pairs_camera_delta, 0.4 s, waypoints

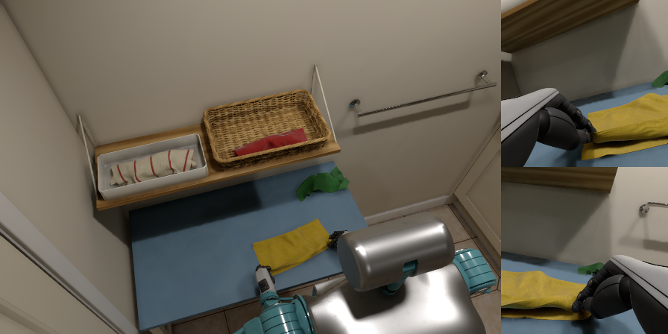R 311 296 1477, -63 21 75, -8 -97 21, 0, tips 9 50 121, 19 34 118, 2 55 129. L 66 387 1416, 18 -5 98, 58 81 -6, 0, tips 11 -47 123, 22 -48 125, 4 -51 127. Base. Camera 1386, -3 -61 -79

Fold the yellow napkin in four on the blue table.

R: position x=-2 y=+3 z=-2 rotation rx=-0.5 ry=+0.0 rz=-0.5 thumb thumb_x=+8 thumb_y=+12 thumb_z=-6 index index_x=+1 index_y=+3 index_z=+1 middle middle_x=+2 middle_y=-12 middle_z=-8 | L: position x=+4 y=+2 z=-1 rotation rx=-0.7 ry=+0.3 rz=+0.1 thumb thumb_x=+6 thumb_y=-16 thumb_z=-7 index index_x=-2 index_y=+12 index_z=-6 middle middle_x=+1 middle_y=+8 middle_z=-6 | base forward=+0 left=+0 turn_left=+0.0
